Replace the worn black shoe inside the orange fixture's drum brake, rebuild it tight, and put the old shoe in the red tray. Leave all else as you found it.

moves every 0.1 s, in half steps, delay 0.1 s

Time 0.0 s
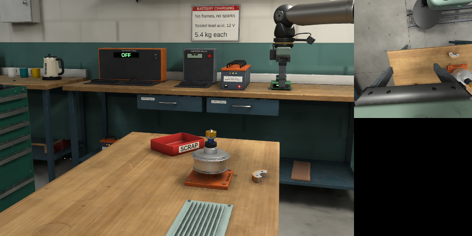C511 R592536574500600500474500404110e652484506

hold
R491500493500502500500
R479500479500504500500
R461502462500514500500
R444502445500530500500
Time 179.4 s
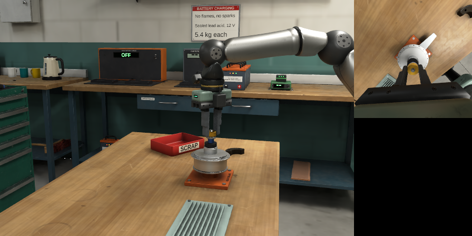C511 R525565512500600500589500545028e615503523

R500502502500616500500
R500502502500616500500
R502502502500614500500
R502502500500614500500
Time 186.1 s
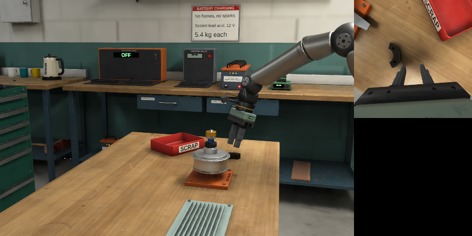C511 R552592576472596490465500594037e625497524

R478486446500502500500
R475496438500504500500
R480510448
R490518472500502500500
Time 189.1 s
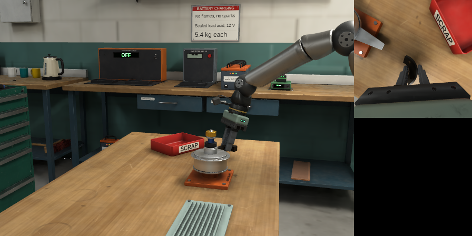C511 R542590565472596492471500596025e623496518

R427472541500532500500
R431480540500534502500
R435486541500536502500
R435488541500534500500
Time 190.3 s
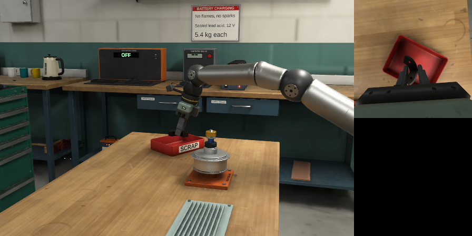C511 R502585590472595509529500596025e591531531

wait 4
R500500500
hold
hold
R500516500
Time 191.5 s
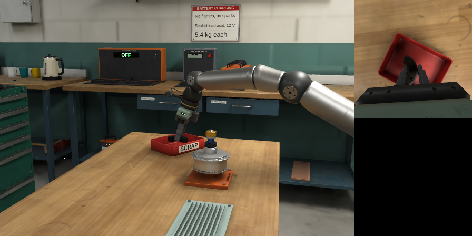C511 R501591590472595509529500596025e591532531

R500524500
R500516500
R500510500
R500504500
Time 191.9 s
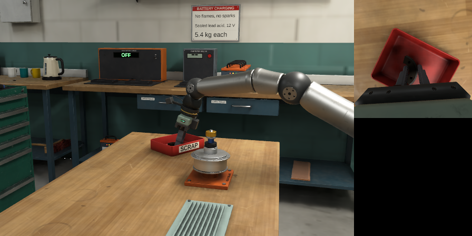C511 R501597590472595509529500596025e590533531

hold
hold
R500500500500500500513
hold
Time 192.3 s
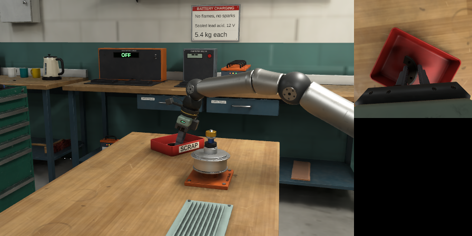C511 R501597590472595509529500596027e590533531

hold
hold
R500492500
R500476500
R500456500
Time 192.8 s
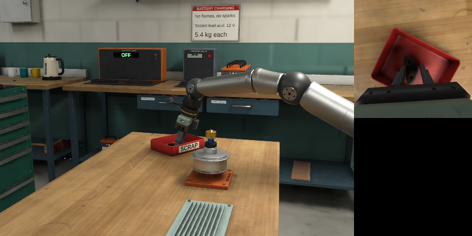C511 R501596590472595509529500596038e590533530

R502438500
R509422495498498498500
R524414486499492494500
R544418474498486490540
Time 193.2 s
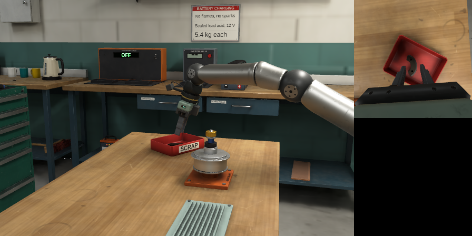C511 R502584589472596508528500596038e591531531

R562426463496480485540
R571440458496480483540
R571456458498482486536
R558478466499488492500
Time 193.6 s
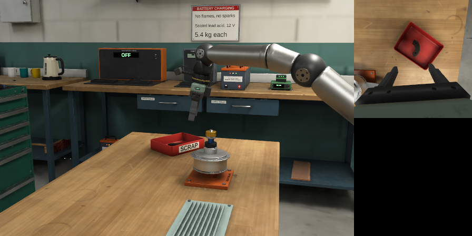C511 R516566581482598503514500599098e598519526

R538498477499494496500e533460483
R520506489
R509506497
R502502498
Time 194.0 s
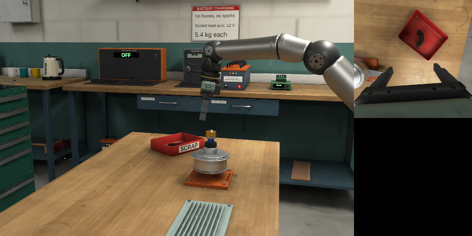C511 R524565577484599502510500600110e605510522

hold
hold
hold
hold
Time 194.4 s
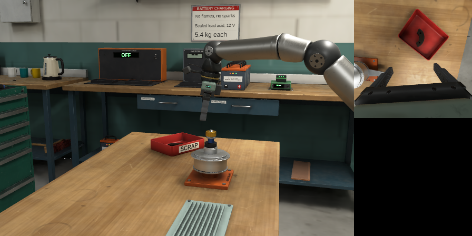C511 R524565576485599501510500600110e605509521

hold
hold
hold
hold
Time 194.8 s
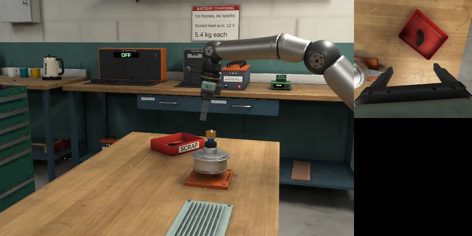C511 R524565576485599501510500600110e605509521

done
